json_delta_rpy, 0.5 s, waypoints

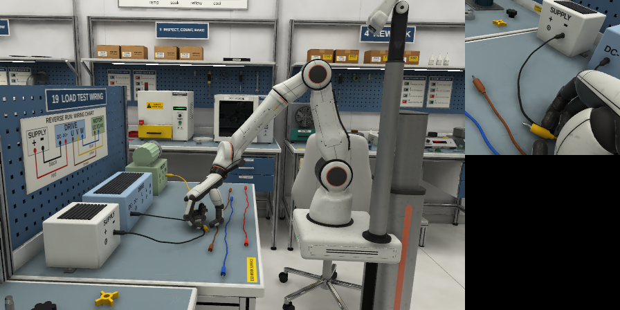R 499 166 -2, -18 32 -93, 86 51 1, 7, tips 25 47 154, 25 89 155, 9 62 105, -14 57 94, -30 55 85. Base. Camera 357 1267 467, 6 -98 -19, -100 -6 2

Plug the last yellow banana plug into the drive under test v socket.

{"arm": {"position": {"x": -2.8, "y": -0.9, "z": -6.5}, "rotation": {"roll": -0.3, "pitch": 0.6, "yaw": -0.5}, "grip": 0.00, "thumb": {"thumb_x": -0.9, "thumb_y": 8.3, "thumb_z": 0.9}, "index": {"index_x": -1.0, "index_y": 2.6, "index_z": 1.9}, "middle": {"middle_x": -0.1, "middle_y": 0.1, "middle_z": 0.2}, "ring": {"ring_x": -0.1, "ring_y": 0.1, "ring_z": -0.3}, "little": {"little_x": -0.3, "little_y": 0.7, "little_z": -0.7}}, "base": {"forward": 0.0, "left": -0.1, "turn_left": 0.0}}
